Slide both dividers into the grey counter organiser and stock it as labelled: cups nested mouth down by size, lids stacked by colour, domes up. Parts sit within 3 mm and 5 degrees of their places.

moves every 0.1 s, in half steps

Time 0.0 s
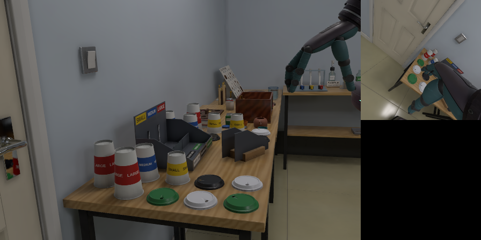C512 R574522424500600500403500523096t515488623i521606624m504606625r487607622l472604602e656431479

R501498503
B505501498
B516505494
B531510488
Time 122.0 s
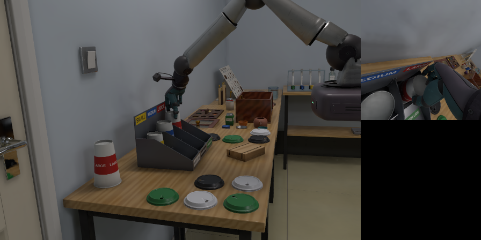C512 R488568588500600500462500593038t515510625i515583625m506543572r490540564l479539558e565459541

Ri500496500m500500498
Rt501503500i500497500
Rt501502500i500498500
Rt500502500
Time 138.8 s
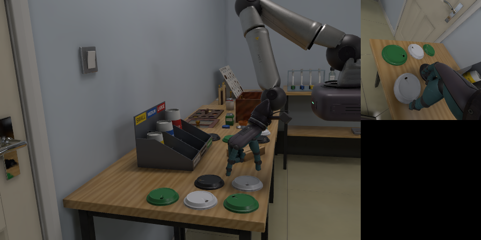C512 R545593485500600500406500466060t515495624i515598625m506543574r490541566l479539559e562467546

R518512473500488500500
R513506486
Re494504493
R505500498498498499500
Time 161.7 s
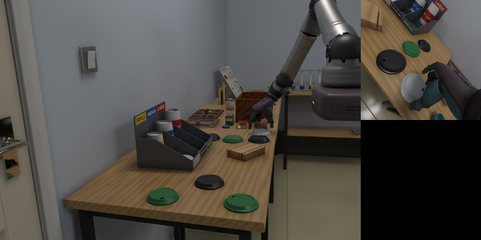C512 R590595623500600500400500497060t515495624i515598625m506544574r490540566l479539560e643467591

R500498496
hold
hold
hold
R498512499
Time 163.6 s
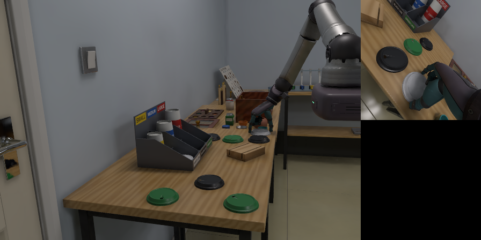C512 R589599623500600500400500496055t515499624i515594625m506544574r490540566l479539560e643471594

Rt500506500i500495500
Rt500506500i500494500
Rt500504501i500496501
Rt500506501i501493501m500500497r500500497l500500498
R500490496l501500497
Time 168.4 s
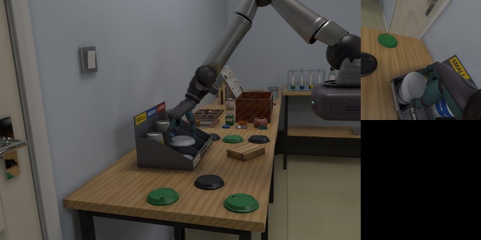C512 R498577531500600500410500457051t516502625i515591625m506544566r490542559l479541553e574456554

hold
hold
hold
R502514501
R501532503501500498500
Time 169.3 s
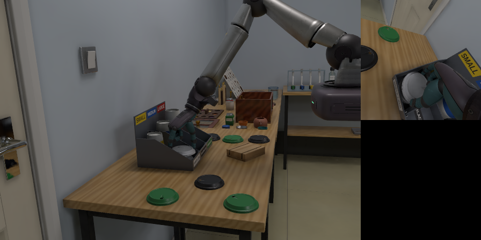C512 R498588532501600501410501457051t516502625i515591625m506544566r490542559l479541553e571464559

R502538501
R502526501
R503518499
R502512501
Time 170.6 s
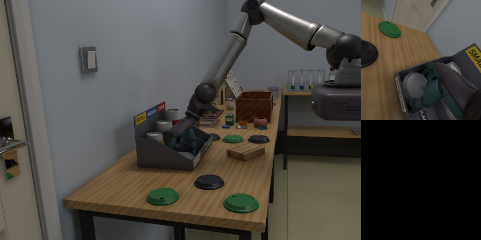C512 R497594532501600501409501457051t516502625i515591625m506544566r490542559l479541553e570471564

hold
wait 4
Rt500503500i500497500
Rt501500500i500499500
Rt500498500i500502500
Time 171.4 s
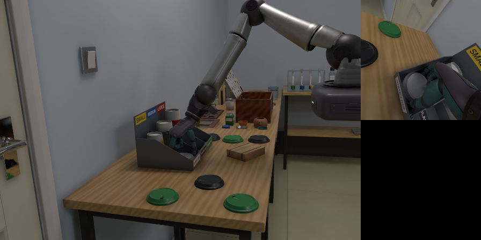C512 R497594532501600501409501457052t516501625i515592625m506544566r490542559l479541553e570471564

Rt500496500i500504500
Rt499494500i500507500m500500502r500500502l500499501
Rt499496500i500505500m500500505r500500503l500499504
Rm500500506r500500504l500499504
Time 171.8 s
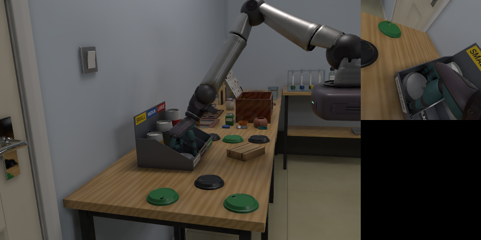C512 R497594532501600501410501457061t515495625i515599625m506543570r490541561l478540556e570471564

Rm500500505l500499504
Ri500499500m500500503r500500502
Rr500500502
R502496501m500500501l501500501
hold
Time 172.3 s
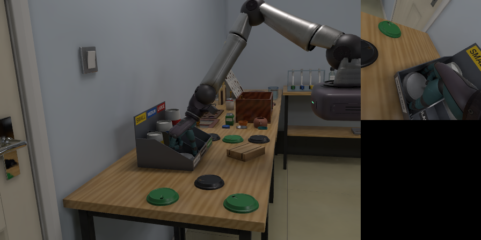C512 R497594532501600501409501457061t515495625i515598625m506543574r490541565l479539559e570471564

R503486499r500499501
R503470499
R502442501500498500500r500499501
R502412501e520420443
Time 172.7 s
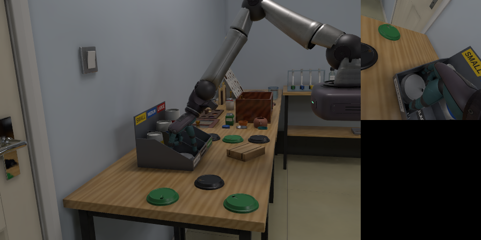C512 R497589532501600501410501457061t515495625i515598625m506543574r490540566l479539559e570467561

R504394495499498502500e530408432
R511394485e535412430
R518412469e532424436
R527436448500498500500e528444451
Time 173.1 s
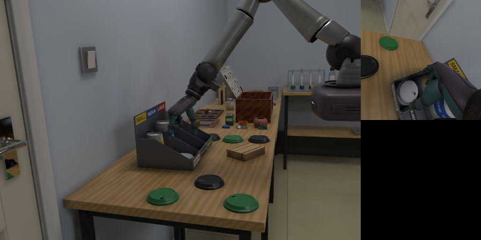C512 R499573529500600500410500457061t515495625i515598625m506543574r490540566l479539559e576453551

R537470431
R542508418
R548540410498498499500
R551562404498498499500
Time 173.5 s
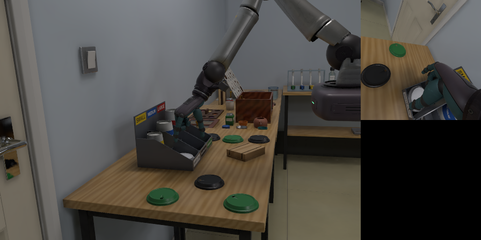C512 R505574515500600500410500456061t515495625i515598625m506543574r490540566l479539559e577451551

R552570401e468602589
R553574399e458618576
R550570400499498502500
R545566406
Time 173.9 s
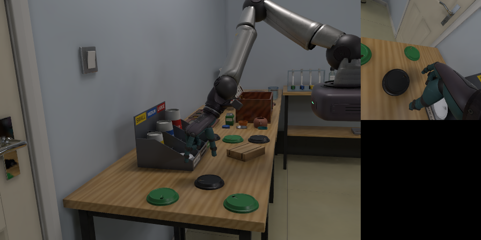C512 R513586499500600500411500455061t515495625i515598625m506543574r490540566l479539559e571468563

R539554421499498502500
R531540439
R521528461
R513518480
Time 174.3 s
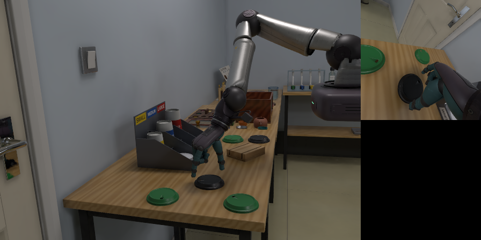C512 R517593489500600500411500454061t515495625i515598625m506543574r490540566l479539559e565481565

R508512491
hold
hold
hold
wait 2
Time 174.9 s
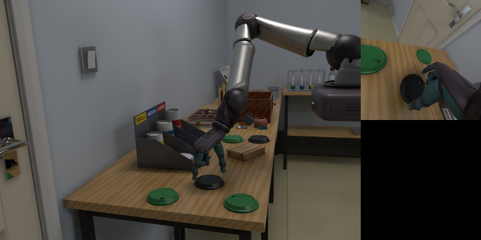C512 R518594488500600500411500454061t515495625i515598625m506543574r490540566l479539559e565484565

R501512503
R501524503
R501530503
R501524503
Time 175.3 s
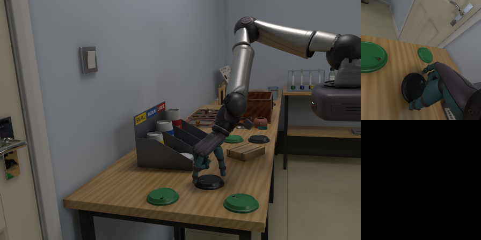C512 R518598488500600500411500454061t515495625i515598625m506543574r490540566l479539559e564487566

hold
hold
hold
hold
Rt500511500i500494500
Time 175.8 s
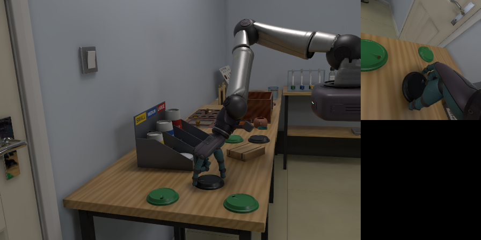C512 R518599489500600500411500454060t515495625i515598625m506543574r490540566l479539559e564489567

hold
Ri500494500
Rt500498500
Rt500502500i500492501m500500498r500500498l500500499
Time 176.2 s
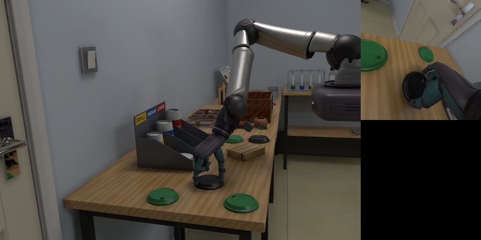C512 R518599489500600500411500454052t515501624i515593625m506543574r490540566l479539559e564489567

Rm500500497r500500497l500500497
R502488501t500508501i500494501m500500497
R501470503m500500497r500500497l501500497
R499450517i500494500m500500497r500500497
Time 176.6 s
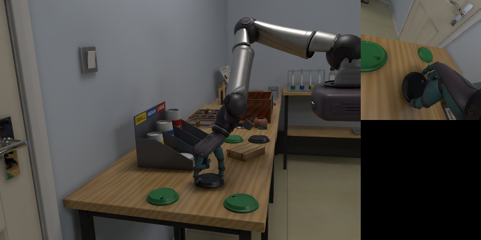C512 R518597489500600500411500454051t515502625i515592625m506544570r490540562l479539556e564487566

R495434541m500500497l500501498e535414500
R488430573500502500500e553402508
R483434604m500501498r500501499l500501499e565398511
R480444625500502500500e570406511
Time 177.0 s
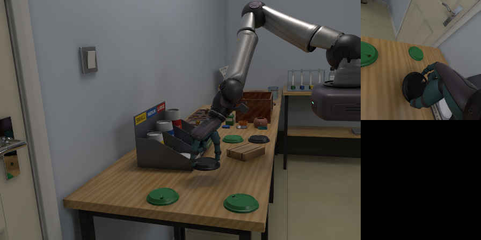C512 R516586501500600500411500455051t515502625i515591625m506544567r490540560l479540554e571473567

R478452636500502500500e566414503
R476458640t501507500r500501499l500500499e558422493
R475460642500502500500
R475462642
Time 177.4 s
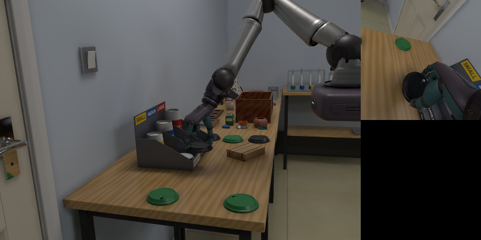C512 R512580523500600500410500455051t515502625i515591625m506545567r490541559l478540553e581460567

R475462642500502500500e525448472
R477468638500502500500e517468481
R479480633
R483496615
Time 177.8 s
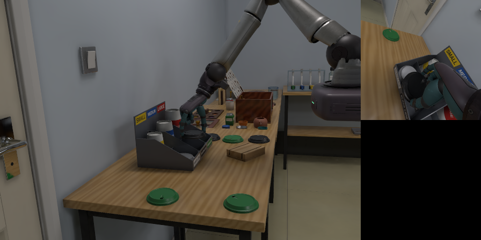C512 R508575546500600500410500456051t515502625i515591625m506545567r490542559l478540553e585454564

R487508586502502501500
R491514555
R496514533
R498510519
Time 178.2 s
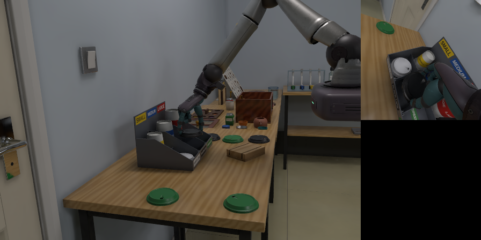C512 R506577555500600500410500457051t515502625i515591625m506545567r490542559l478540553e584456566

hold
hold
Rt499506501i501493501
hold
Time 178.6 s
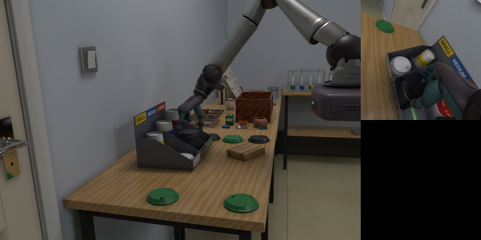C512 R506578556500600500410500457051t515502625i515591625m506545567r490542559l478540553e584457566

hold
hold
hold
R499516497499500497500t501507500i500494500
R496536498
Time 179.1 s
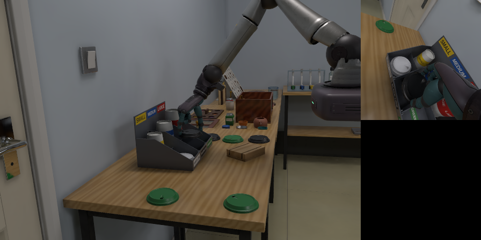C512 R506578556500600500410500457051t514501625i515591625m506545567r490542559l478540553e584457566

R496564498
R500580500e480568541
R503578499e485570544
R503566499e489562539
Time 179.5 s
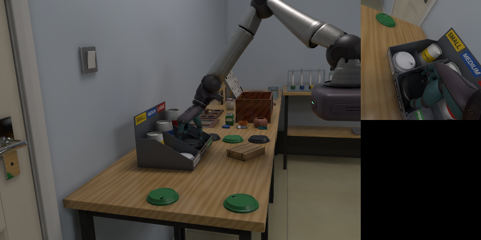C512 R505590556501600500410501457051t514502625i515591625m506545567r490542559l478540553e580466571

R503548499e492546527
R500532500e495532517
R500522500
R502514501
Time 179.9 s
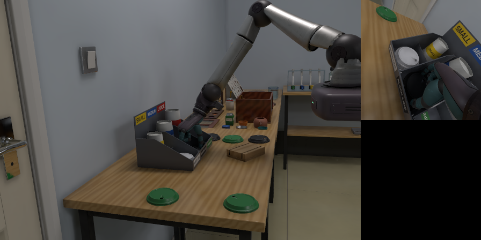C512 R505596556501600500410501457051t514502625i515591625m506545567r490542559l478540553e579472575

hold
R503502499
hold
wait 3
Rt501505500i500495500
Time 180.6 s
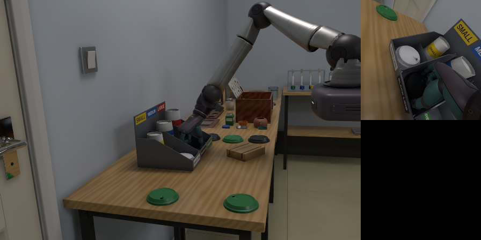C512 R505598556501600500410501457051t515502624i515591625m506545567r490542559l478540553e579473575

Rt500502500i500498500
Rt500499500i500501500
Rt500497500i500503500
Rt500495500i500505500
Rt500495500i500506500m500499503r500500502l500499502
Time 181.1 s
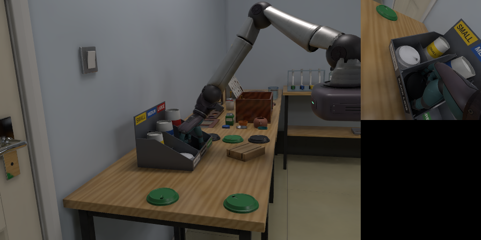C512 R505598556501600500410501457056t515498624i515595625m506545567r490542559l478540553e579473575

Rt500497500m500499505r500500503l501498503
Rm500500505r500500504l501498503
R502498501m500500504l501499503
R502496501m500500503
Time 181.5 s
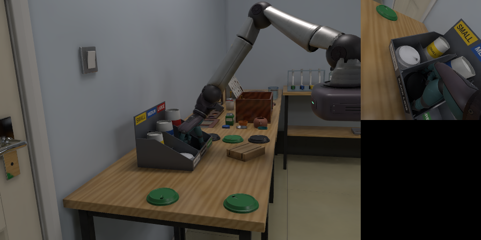C512 R505598556501600500410501457061t515495624i515599625m506544572r490541563l479538557e579473575

Rr500500502
Rl500500501
R503494499
R503478499500502500500r500499501l500501501
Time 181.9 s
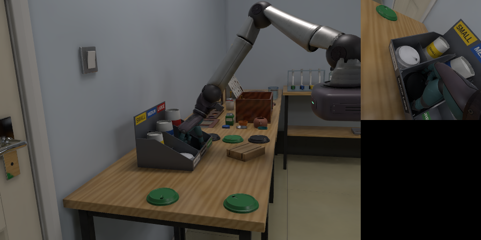C512 R505597556501600500410501457061t515495624i515599625m506544574r490541565l479538558e579473575

R503456499
R505428502r500499501
R511412509500502500500e525424463
R529414524
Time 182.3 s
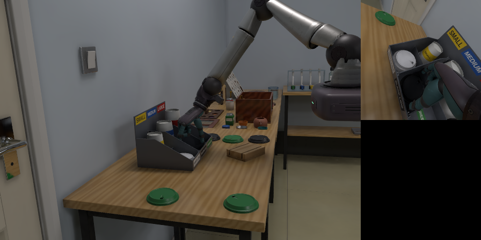C512 R506588556501600500409501458061t515495624i515599625m506544574r490540566l479539559e581465571

R550428541
R573452569500502500500
R584470591
R585486609498502499500e568488539
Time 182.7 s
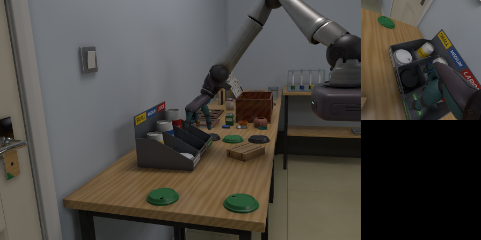C512 R515578565501600500409501459061t515495624i515599625m506544574r491540566l479539559e591456571

R579492620498502499500
R566496629
R554498635500504500500e535516535
R538498639
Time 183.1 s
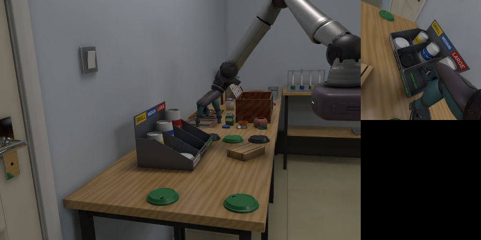C512 R527577586501600499408500460061t515495624i515599625m506544574r491540566l479539559e599456577

R525500638e498532525
R513514621500502500500e482544525
R504532600
R499558567
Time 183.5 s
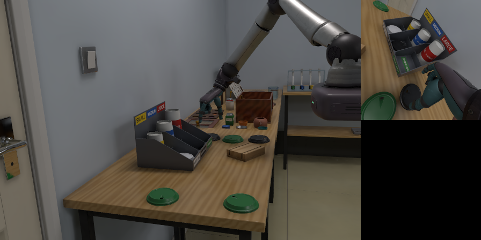C512 R530579607501600499408500461061t515495624i515599625m506544574r491540566l479539559e598463582

R498574540502502501500
R499574517
R499560506
R502542501
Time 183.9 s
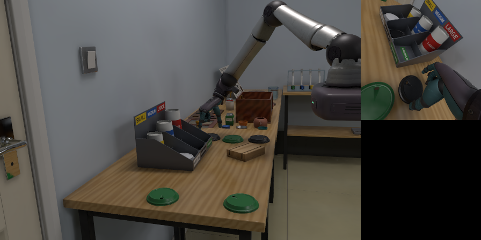C512 R530591612501600499407500462061t515495624i515599625m506544574r491540566l479539559e596473587

R503526499
hold
R501504498
hold
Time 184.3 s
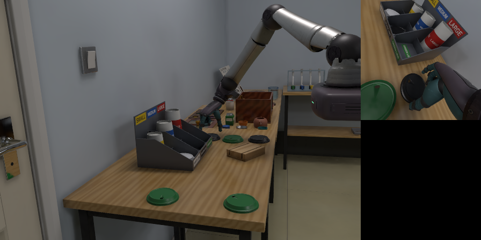C512 R530595612500600500407500462061t515495624i515599625m506544574r491540566l479539559e595475588

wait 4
R502498496
hold
hold
hold
R499512497e505514509
R499524497e503524512
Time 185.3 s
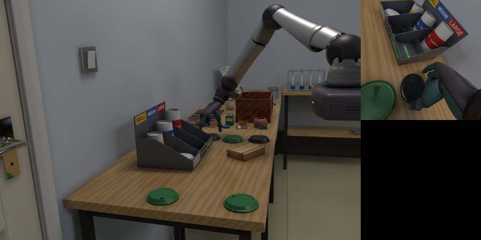C512 R530595612500600500407500462061t515495624i515599625m506544574r491540566l479539559e595475588

R499528497499500502500e501526512
R501522498e499520508
hold
hold
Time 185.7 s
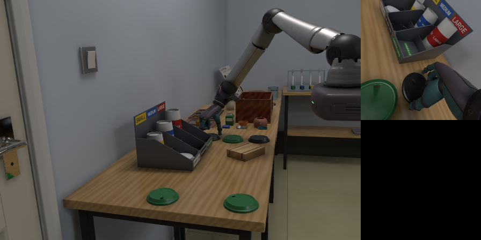C512 R529599612500600499407499462061t515495624i515599625m506544574r491540566l479539559e596479589

hold
hold
Rt500506500i500493500
Rt500511500
Rt500507500i500494500
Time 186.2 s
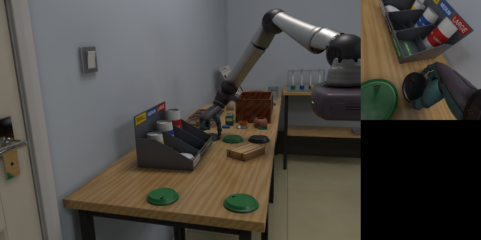C512 R529599612500600499407499462052t515501624i515593625m506544574r491540566l479539559e596479590

Rt500505500i500494500
Rt500502500i500493501
Rt500505501i500492501m500500497r500500497l500500498
R501496498
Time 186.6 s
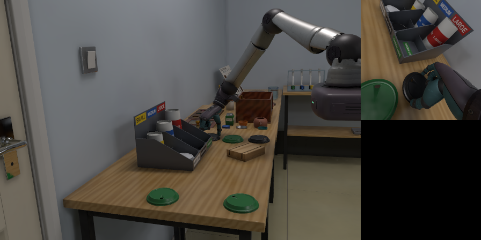C512 R529599612500600499407499462051t515501624i515591625m506544573r491540565l479539559e596479590

R501480498t500508500i500493500m500500497r500500497l500500497
R501460498m500500497r500500497
R501428498m500500497l501501498
R499406493502498501500e509432469
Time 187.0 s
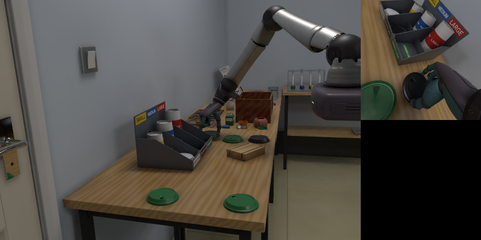C512 R529594612500600499407499462050t515502624i515591625m506544569r491540561l479539556e596475588

R492400474i501493501m500500497r499501498l500501498e508426462
R483406453501496498500e502428455
R471420426
R462436407
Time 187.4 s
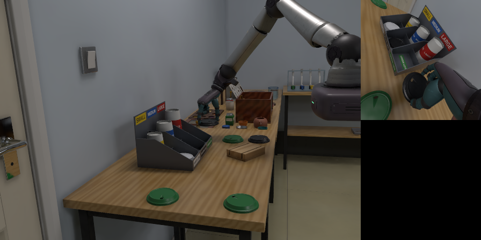C512 R527579606500600500408500461050t515502624i515591625m506544566r490541559l478541554e597463581

R457456389500498500500
R453472377e480460452
R450484369500496500500e475470456
R448488368e471476457
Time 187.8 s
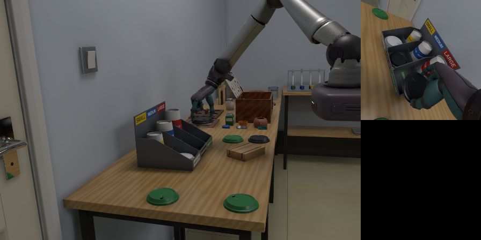C512 R519573587500600500408500460050t515502624i515591625m506544566r490541559l478541554e593455573

R448490368500496500500e467480455
R449494371e465486454
R454502381e464494462
R462514396500498500500e464506471
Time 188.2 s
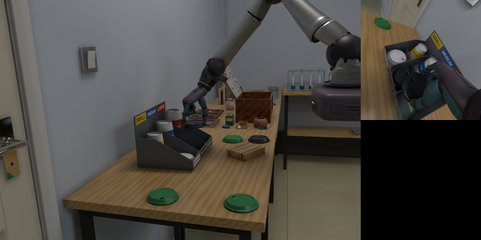C512 R510572567500600500409500458050t515502624i515591625m506544566r490541559l478541554e588453565

R472522424
R483528449
R490522472
R496516485
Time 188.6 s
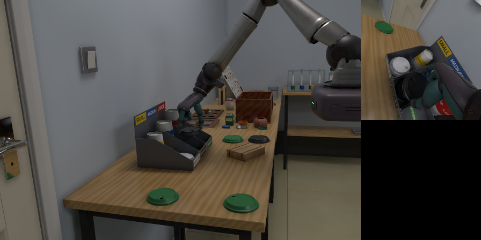C512 R506576556501600500409501458050t515502624i515591625m506544566r490541559l478541554e583455564

R499508493
hold
hold
hold
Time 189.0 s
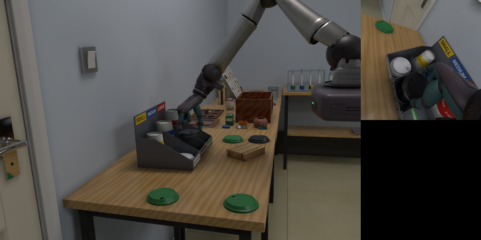C512 R506577555500600500409500458050t515502624i515591625m506544566r490541559l478541554e583456564

hold
hold
hold
R502498501
R503498503
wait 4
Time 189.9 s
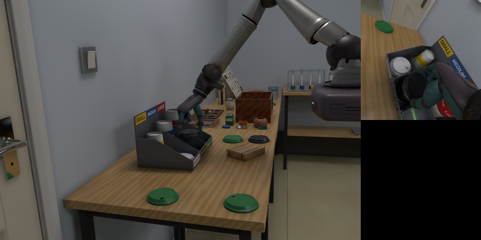C512 R506577556500600500409500458050t515502624i515591625m506544566r490541559l478541554e583456564

R501516498501498503500
R501534498503498503500
R500558500
R500570500
